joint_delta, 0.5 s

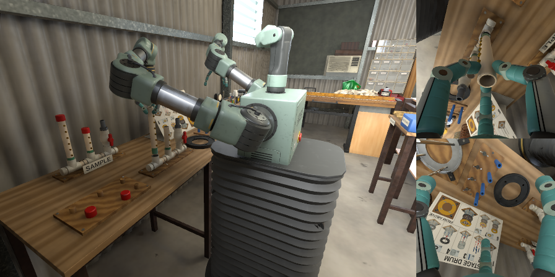R joints 120 -7 82 74 10 140 -37, 463 -439 345, 0 0 -100, 0 100 0, 142, tips 0 -82 147, 71 41 147, -71 41 147. L joints 113 25 -86 84 -119 134 71, 507 117 280, 0 0 -100, 53 85 0, 19, tips 0 19 145, 13 -8 144, -15 -8 145. Torso joints 251. Base. Camera -128 761 482, 45 -82 -35, -87 -49 0

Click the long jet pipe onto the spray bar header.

L466511511539489475539497t499473483i471518476m532522473 B500500500
